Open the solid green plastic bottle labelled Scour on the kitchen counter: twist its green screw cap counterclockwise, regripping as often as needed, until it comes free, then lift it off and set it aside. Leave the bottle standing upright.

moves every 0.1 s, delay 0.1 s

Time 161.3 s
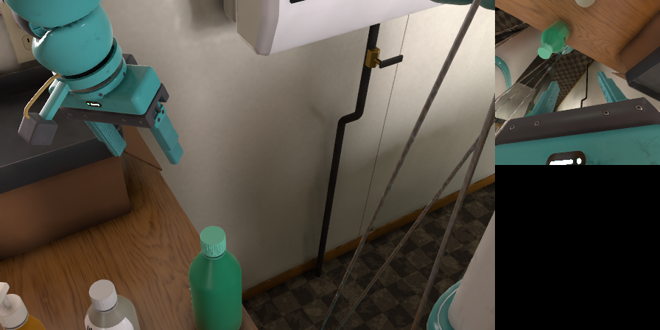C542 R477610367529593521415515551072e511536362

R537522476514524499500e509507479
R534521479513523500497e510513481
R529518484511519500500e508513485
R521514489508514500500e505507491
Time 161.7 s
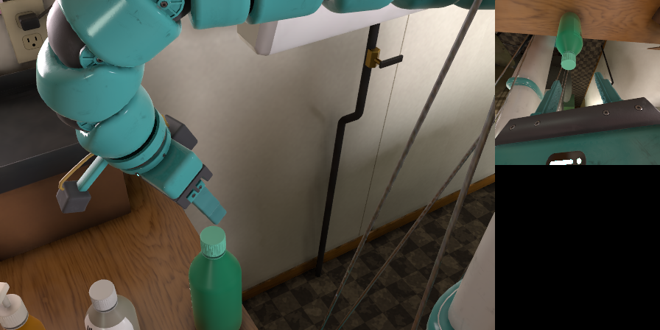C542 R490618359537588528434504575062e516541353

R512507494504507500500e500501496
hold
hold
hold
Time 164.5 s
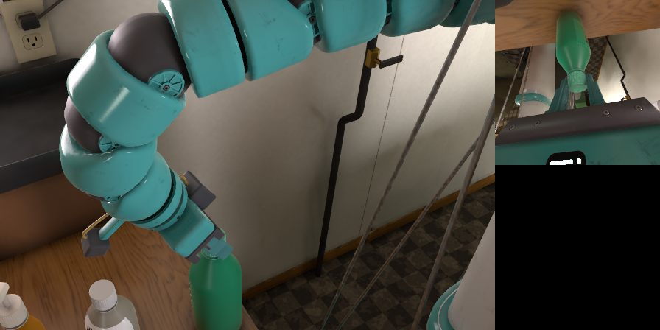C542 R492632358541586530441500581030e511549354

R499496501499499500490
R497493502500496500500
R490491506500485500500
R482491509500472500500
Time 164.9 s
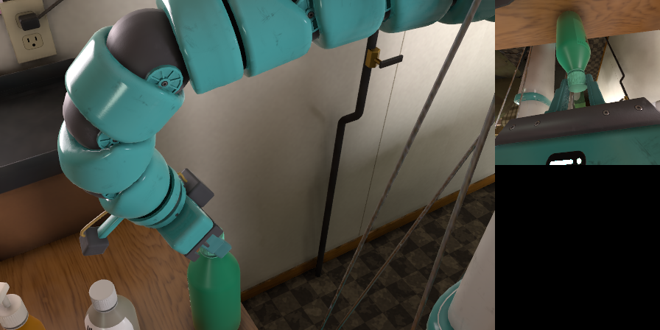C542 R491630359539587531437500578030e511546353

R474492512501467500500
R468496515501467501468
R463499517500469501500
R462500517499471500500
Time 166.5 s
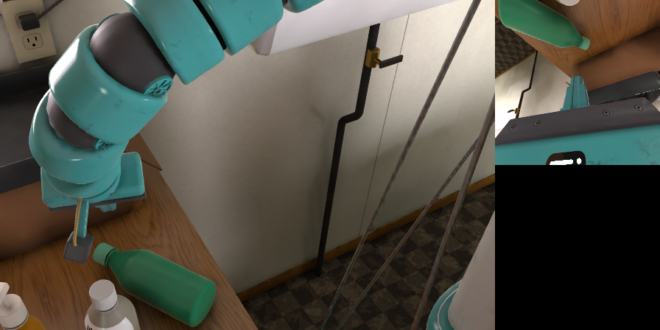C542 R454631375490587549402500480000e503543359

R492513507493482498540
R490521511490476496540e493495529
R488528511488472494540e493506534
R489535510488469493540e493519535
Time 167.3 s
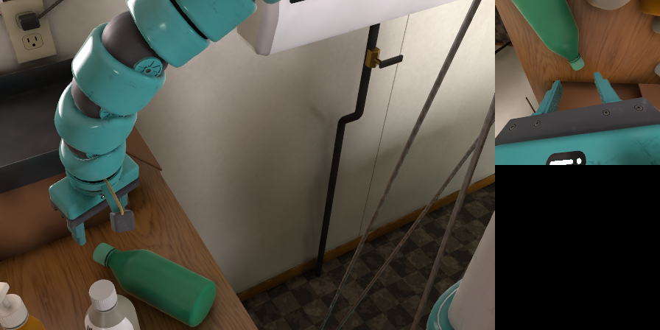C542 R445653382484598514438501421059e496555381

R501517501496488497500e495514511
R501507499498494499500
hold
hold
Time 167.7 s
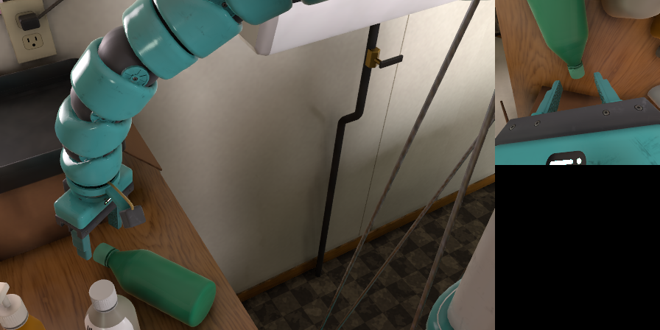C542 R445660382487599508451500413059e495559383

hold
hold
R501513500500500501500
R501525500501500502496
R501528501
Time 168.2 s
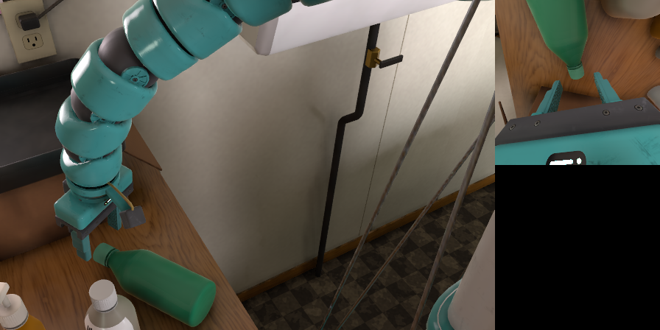C542 R444663382486599508451500413059e495564383

R502523500501500502500
R502515501
R502509500
R502504500500500500496
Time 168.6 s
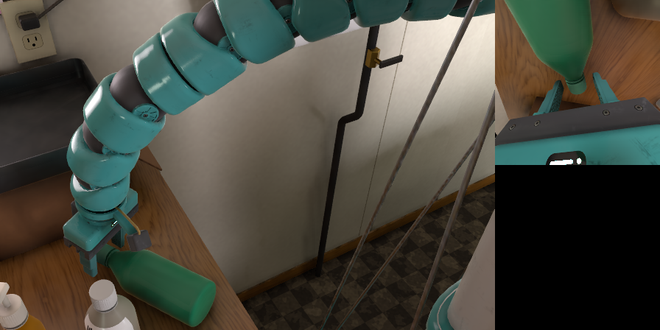C542 R444671382484598509450500413055e496572382

hold
R501499500500500500496
hold
R501500500500500501496
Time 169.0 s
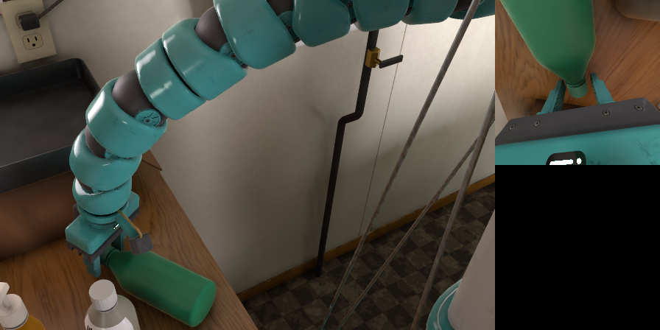C542 R445672382484598509450500413047e497572382

hold
R501499500500500500496
hold
R501499500500500500496
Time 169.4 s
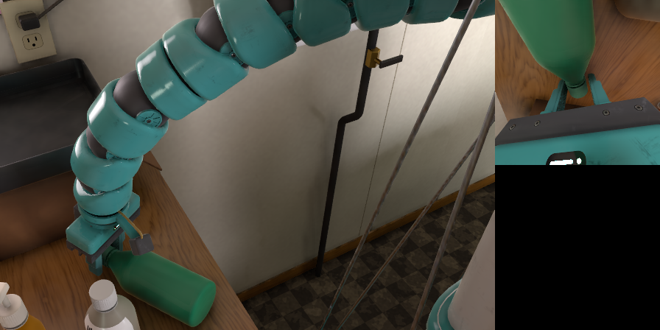C542 R445672382483598509450500413039e497572382

hold
R501499500500500500496
hold
R501500500500500500496
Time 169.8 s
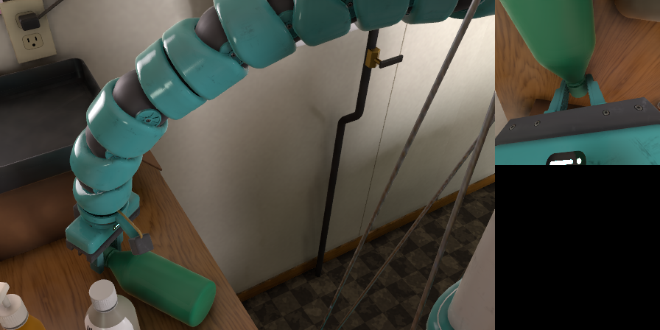C542 R445672382483598509450500413031e497572382

hold
R501500500500500500496
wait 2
R501494500
R502487500499500498500
R504478498498500496500
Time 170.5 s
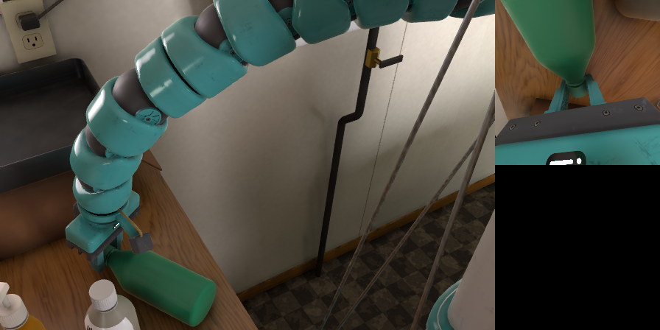C542 R445669382484598509451500413031e496569382

R507473497497500493500
R509468496496500492500
R509465496495501492500
R511465495494501490506
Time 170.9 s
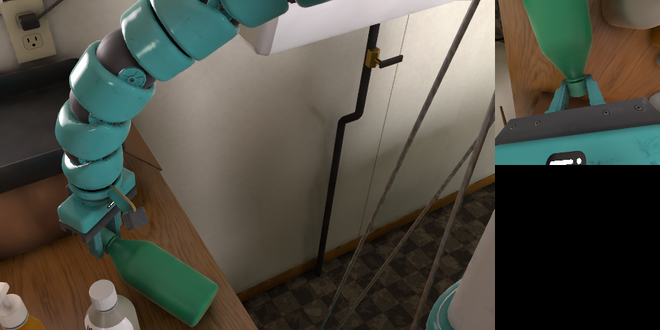C542 R448658381493600504451500413031e494557385

R512464493494500489500
R512467494494500489500
R512468493494500489500
R511469494494500490500
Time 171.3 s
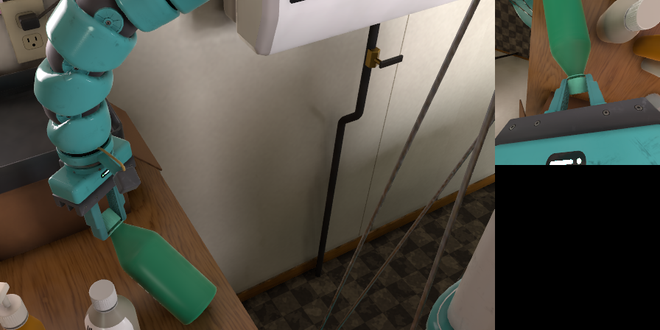C542 R452644378508600495450500413031e492547389

R510471495495500491500
R509475495495500492500e502499501
R508478495496500493500e503506498
R507481496497500495500e505504497
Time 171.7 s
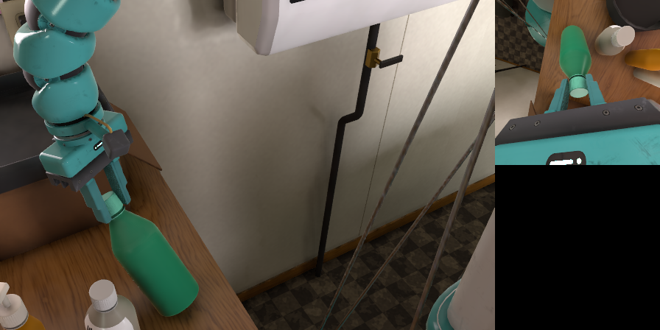C542 R456634376520597489450500413031e492545389

R505485498498500497500e504501498
R505492499e501501500
hold
hold
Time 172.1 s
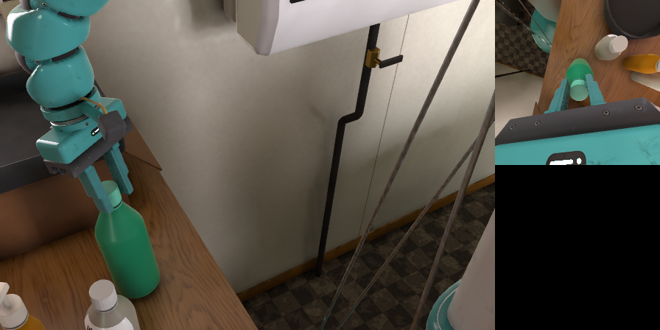C542 R457631375522597487450500413031e493545389

R501498499500500500500
hold
hold
hold
R501498500501500502500e506495495
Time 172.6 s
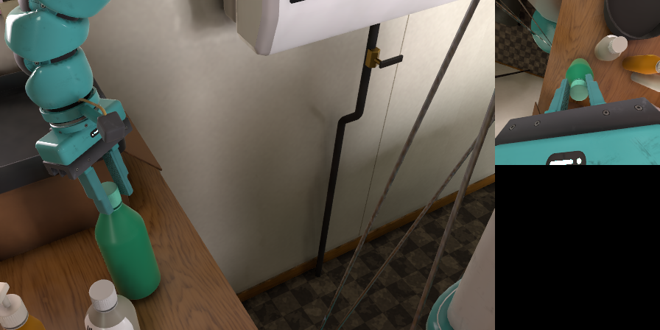C542 R457631375523597487450500413030e493545389

R503500499503500505500e511494489
R504501498504500506500
R505502498504500505500e512497488
R503502499502500504500e512504490
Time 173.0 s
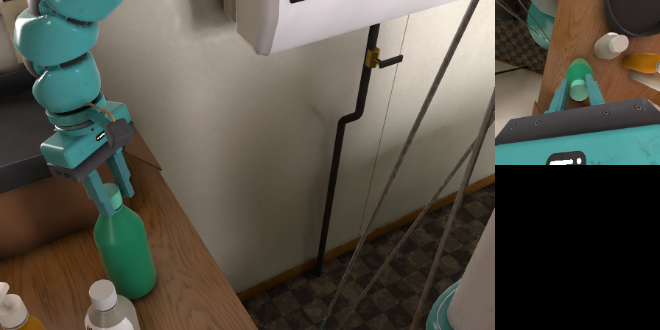C542 R458632375516598491450500413030e497543385

R503502500
hold
R501502501
hold
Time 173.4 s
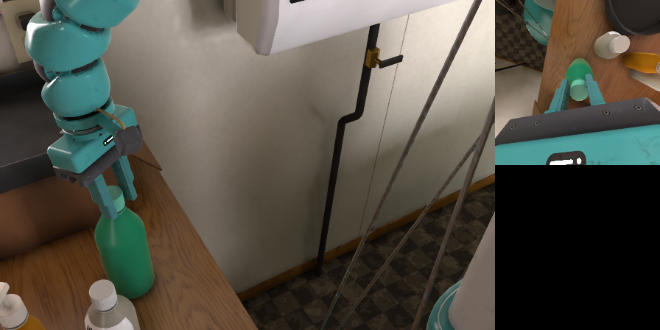C542 R458632374513599492450500413030e499544383

hold
R501503501501500500524
hold
hold
hold
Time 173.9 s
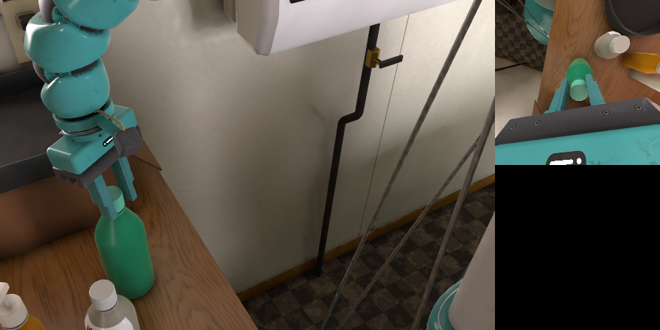C542 R458632374513599492450500413030e499544383

hold
hold
R502500500
hold
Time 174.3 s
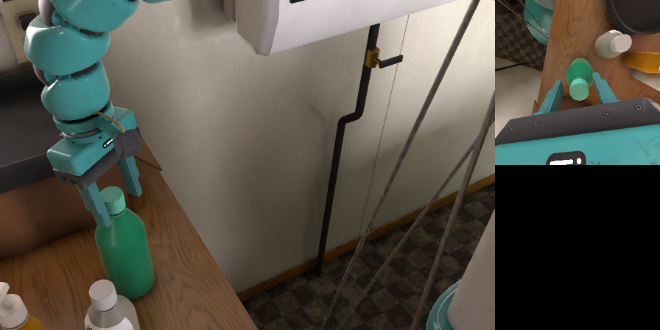C542 R458633374513599493450500413054e499545383

R498498502502500504500
R492496505506500511500e517496488
R492496504507511512500e521501485
R497499502505530506500
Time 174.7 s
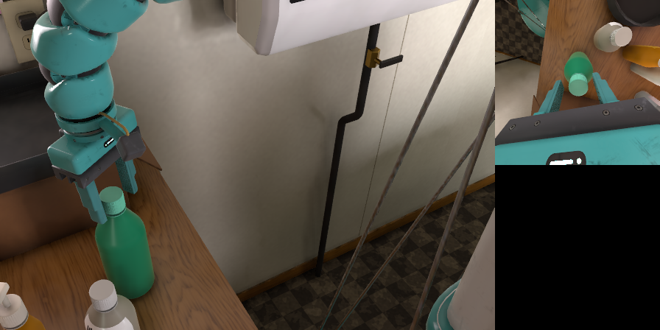C542 R455632376502600498445500416054e504544379

R500500501502545502500
R500500501500550501500
R501500500500550500500
R500500500501550500500
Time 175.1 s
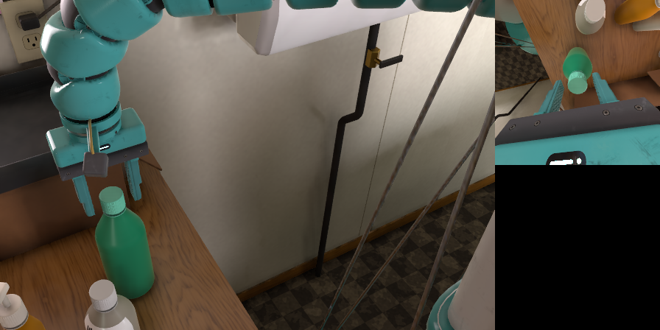C542 R455632376500600499404500471054e508550377

R501500500500549500500
R501500500500549500500
R500499501500550500500
R500500501500550500500
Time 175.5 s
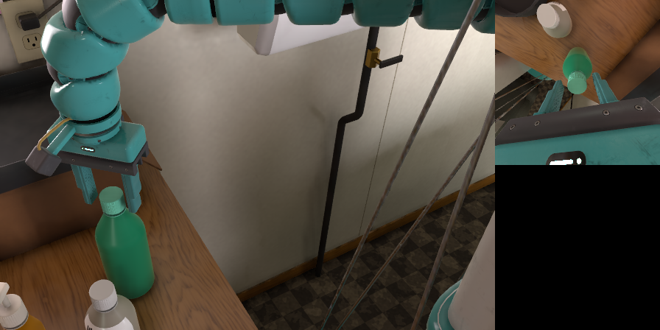C542 R455632376500600499410500543054e508552376

R501500501500550500493
R501500500500550500500
R501499499500539500500
R501499500500519500500
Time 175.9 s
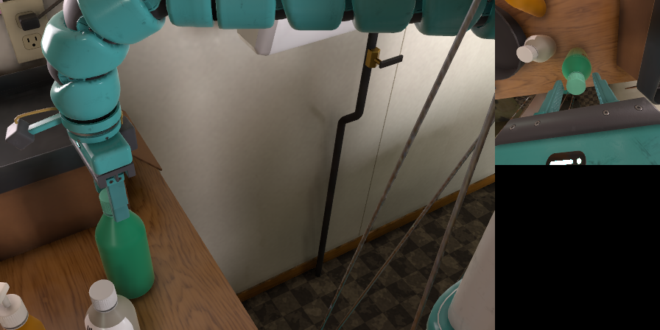C542 R455632376500600499457500590048e509553376

hold
R502500500
hold
hold
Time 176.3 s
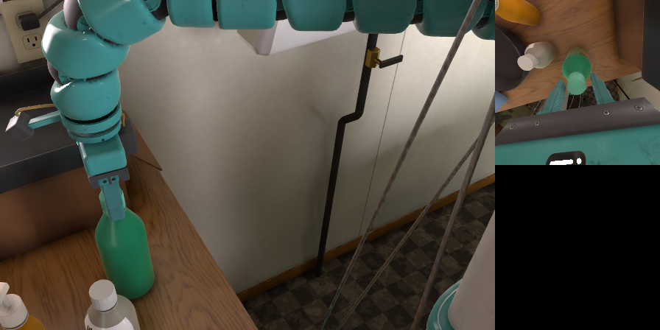C542 R455632376500600499461500592047e509553376

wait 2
R501499499500500500490
R502499499501500500460
R502500500501500500460
R501500500500500500460
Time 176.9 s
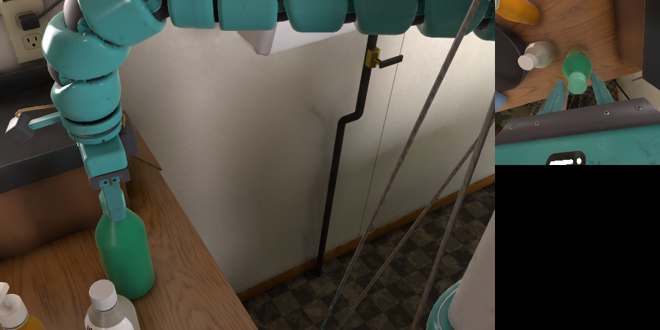C542 R456632376500600500461500592031e509553376

R501499500500500500463
R501499500
hold
hold
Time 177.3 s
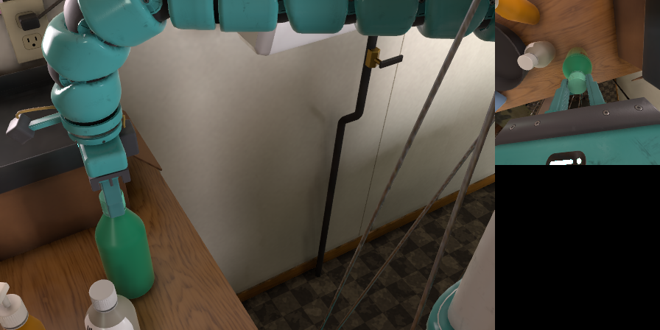C542 R456632376500600500461500592030e509553376

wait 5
R501501499
R501504499
R501506500
R501507500
R501509500499498499500
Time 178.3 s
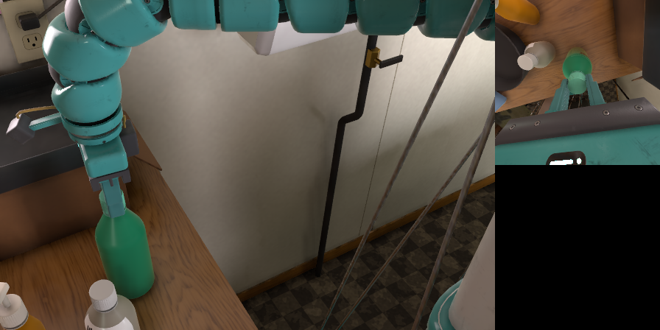C542 R456632376499600500461499592030e509553376

R501510500500496499500
R501513499500491500500
R501517499500487500500
R501518500500485499500
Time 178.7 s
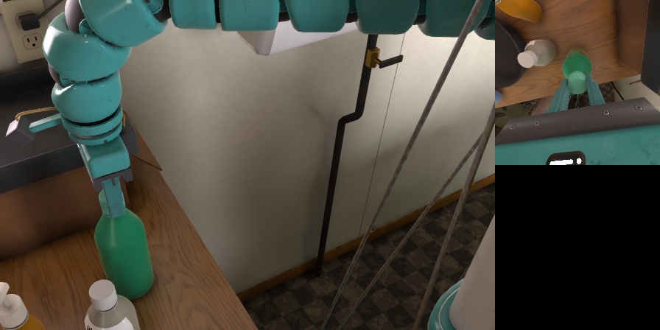C542 R455632375499600500451499587030e509553376

R499501500500500500500
hold
hold
R501501501
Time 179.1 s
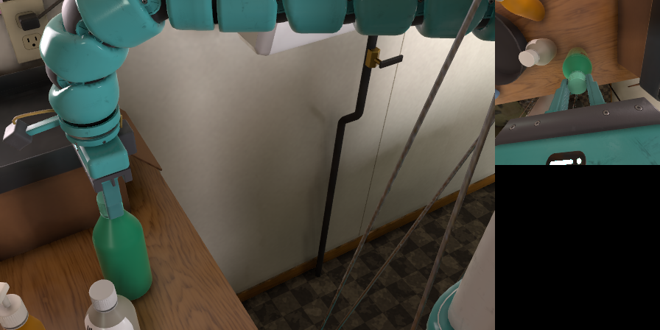C542 R455632375499600500451500587030e509553375

hold
hold
R501502501
R501504501500500499500
R501506501
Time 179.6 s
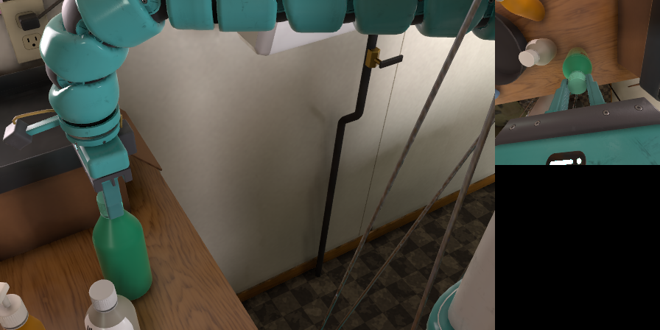C542 R455632375499600500451500587030e508553376

R501507501
R501509501500498499500
R501510501500495499500
R501514501500491500500
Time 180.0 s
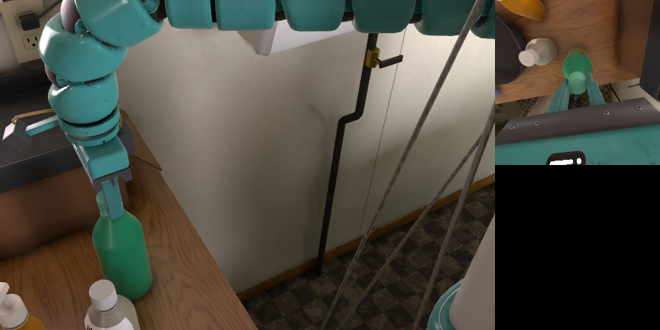C542 R455632375499600500449500586030e508553376

R501518501501487499500
R499501500500500500500
R499501501500505500500
R498501500500502500500
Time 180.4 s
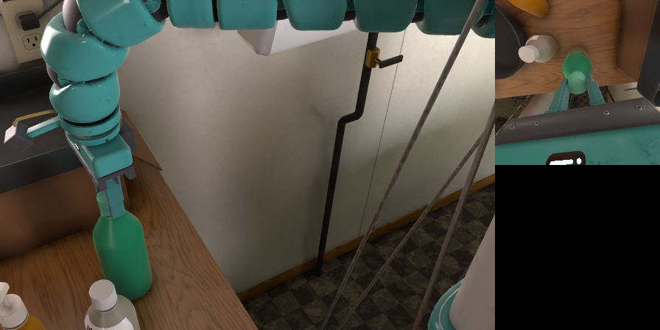C542 R454632375499600500446500584030e508553375

hold
hold
R501503501
R500504501501500500500
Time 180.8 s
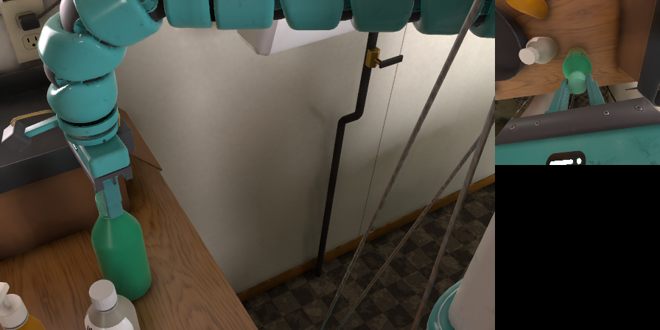C542 R454632375499600499446500584030e508553376

R500506501
R500507501
R500509501500498500500
R500510501500495500500
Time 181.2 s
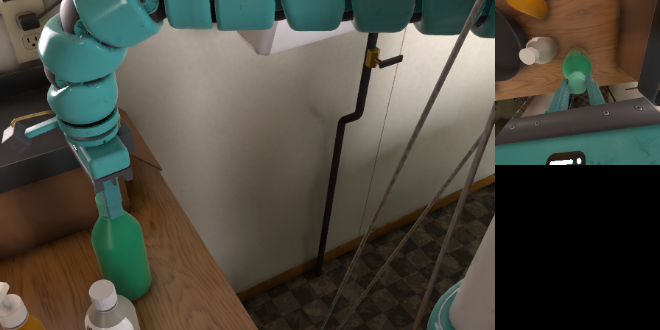C542 R454632375499600500446500584030e508553376

R500514501501491500500
R500518501501487499500
R500519501500484499500
R498501500500500500500
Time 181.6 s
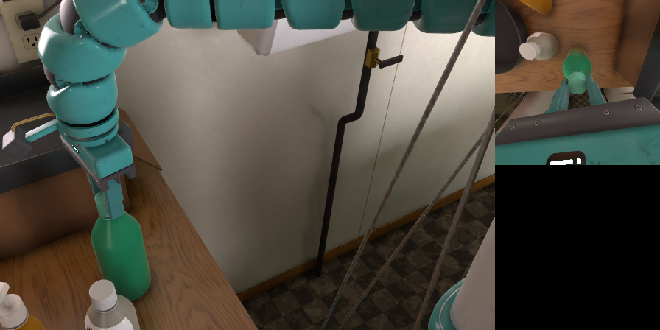C542 R454632375499600500433500574030e507553376

hold
hold
hold
hold
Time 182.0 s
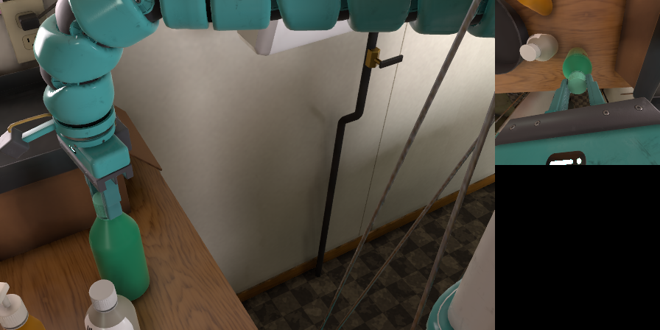C542 R454632374499600500437500578030e507553376

hold
R500503501
R500504501500500499500
R500506501
R500508501
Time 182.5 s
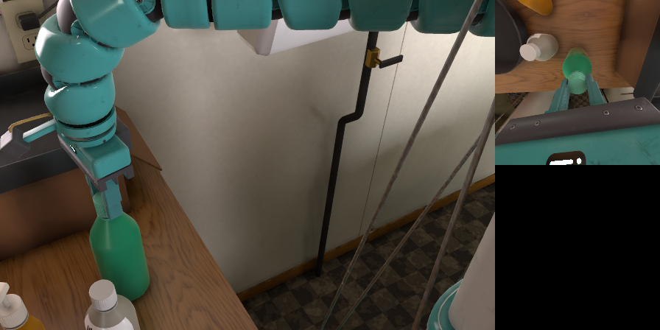C542 R454632374500600500437500578030e507553376

hold
hold
R500508501500499499500
R500508501500498499500
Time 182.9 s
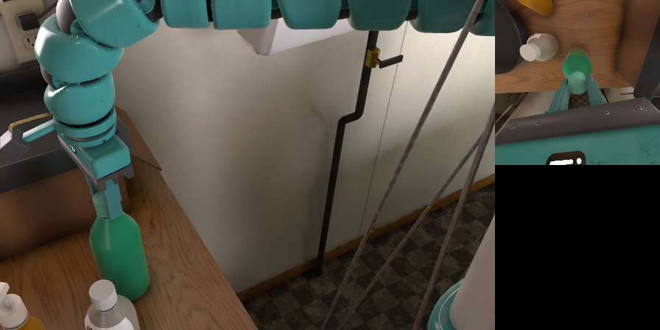C542 R454632374500600500437500578030e507553376

R500509501500496500500
R501509501500494500500
R500509500501491499500
R500509501501489499500
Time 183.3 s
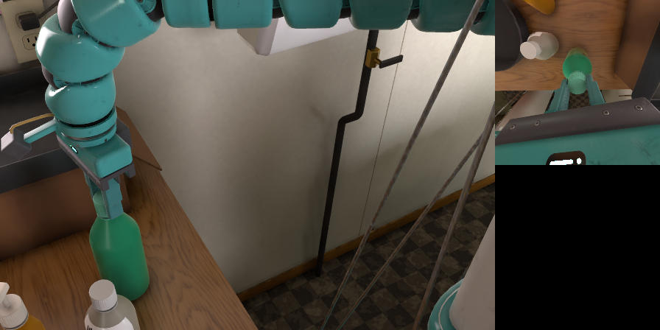C542 R454632374499600500432499573030e507553376

R501509501500485499500
R501509501501481499500
R501509501501477499500
R501509502501472499500
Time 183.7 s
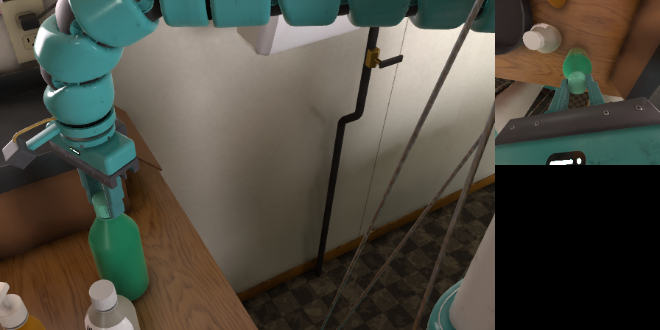C542 R453632374499600499413500549030e506552376

R501508502501466499500
R502507502501465499500
R502507502501476499500
hold
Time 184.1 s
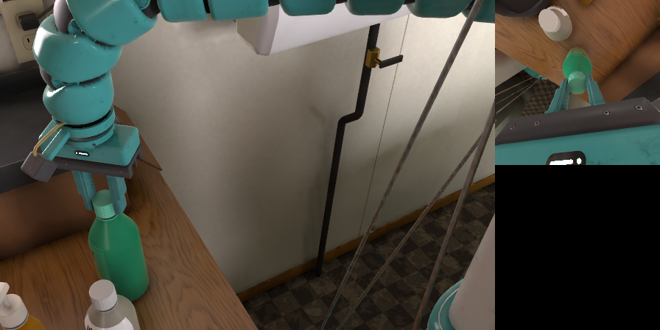C542 R453632374499600499401500513030e506549376

hold
hold
R501509502501497499500
R501511502501494500500
R501515502501491500500
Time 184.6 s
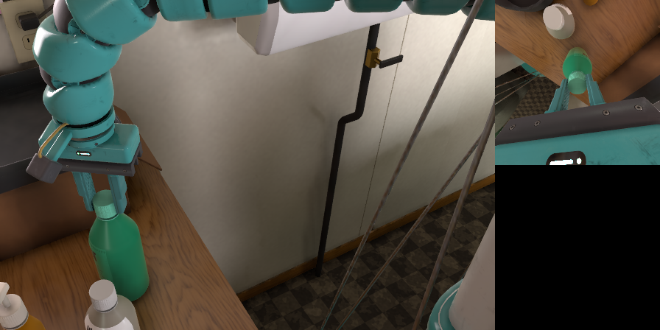C542 R454632374500600499400500510030e506549377

R501519502501487499500
R499501500500500500500
hold
R498501499
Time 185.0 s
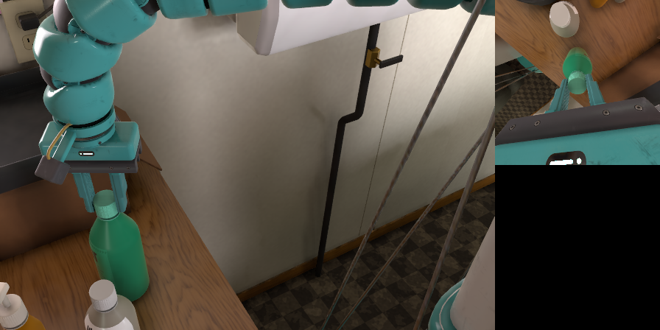C542 R453632374499600499400500505030e505549376

hold
R500501501
hold
R499502501
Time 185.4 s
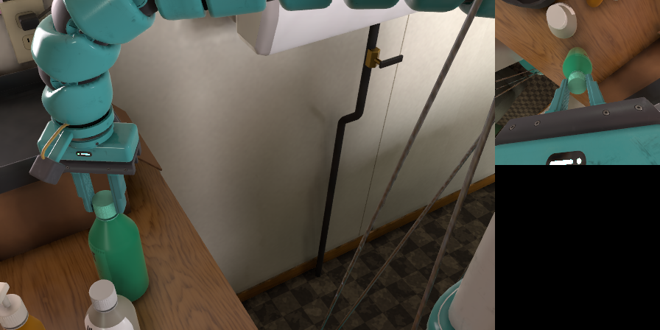C542 R453632374500600499400500505030e505548377

R499504501501500500500e502510497
R500506501
R500508501
R500509501501498500500
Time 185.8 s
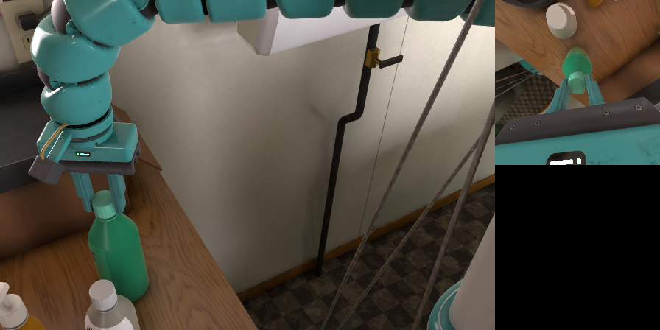C542 R453632374500600500400500505030e505550376

R500510501501495500500
R500514501500491500500
R500518501500488500500
R500519501501485500500
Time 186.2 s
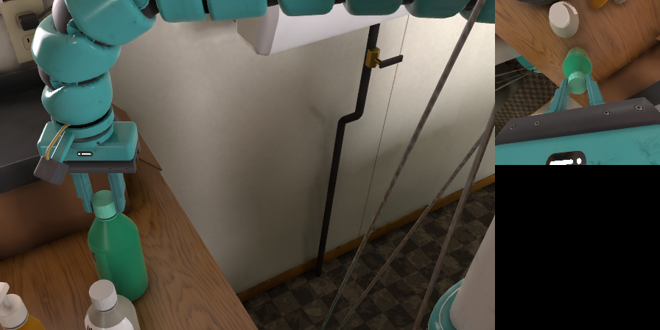C542 R453632374499600499400499495030e505550376

R498501500500500500500
hold
hold
hold
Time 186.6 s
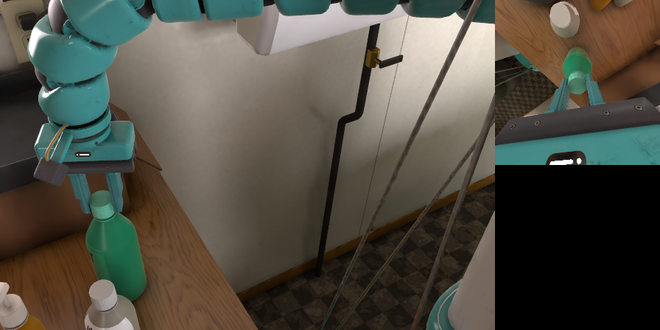C542 R452632374500600499400500495030e505550376

hold
R500503500
R500505500
R501506501501500500500
